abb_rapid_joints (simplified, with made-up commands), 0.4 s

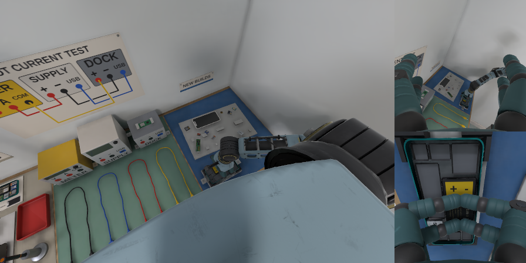R joints -6 57 -48 121 29 -72 56, 241 -227 19, 1 0 -100, 100 0 1, 0, tips 19 -5 107, 19 6 107, -19 5 107, -19 -6 107. L joints 42 52 18 93 -51 94 -99, 425 313 651, 25 -96 -7, -88 -26 40, 112, tips 19 66 131, 19 -66 131, -19 -66 131, -19 66 131. Torso joints 900. Base. Head -28 60. Camera 108 -30 721, 44 -24 -87, -48 -88 0
T_ROB_R: MoveAbsJ [-6.5,56.8,-48.5,121.5,29.2,-71.6,55.9], v10, fine, tool0;
T_ROB_R: g_MoveTo 0.0;
T_ROB_R: Set_thumb [18.6,-4.7,107.0];
T_ROB_R: Set_index [18.6,6.0,106.9];
T_ROB_R: Set_middle [-18.6,5.4,106.9];
T_ROB_R: Set_ring [-18.6,-5.7,106.8];
T_ROB_L: MoveAbsJ [42.0,51.8,18.1,93.2,-51.1,94.0,-99.2], v10, fine, tool0;
T_ROB_L: g_MoveTo 111.7;
T_ROB_L: Set_thumb [18.6,66.1,131.0];
T_ROB_L: Set_index [18.6,-66.2,131.0];
T_ROB_L: Set_middle [-18.6,-66.2,131.0];
T_ROB_L: Set_ring [-18.6,66.2,131.0];
Set_torso [899.5];
Set_base [0.0,0.0,0.0];
Set_head [-28.5,60.1];

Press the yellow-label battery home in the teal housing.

T_ROB_R: MoveAbsJ [-6.6,57.3,-48.3,122.6,29.4,-72.5,56.3], v20, fine, tool0;
T_ROB_R: Set_thumb [18.6,-0.9,105.2];
T_ROB_R: Set_index [18.6,-1.6,103.0];
T_ROB_R: Set_middle [-18.6,-0.5,103.6];
T_ROB_R: Set_ring [-18.6,0.3,103.6];
T_ROB_L: MoveAbsJ [42.4,51.9,17.8,93.1,-51.1,93.9,-99.1], v10, fine, tool0;
Set_torso [898.4];
Set_base [0.1,0.0,0.0];
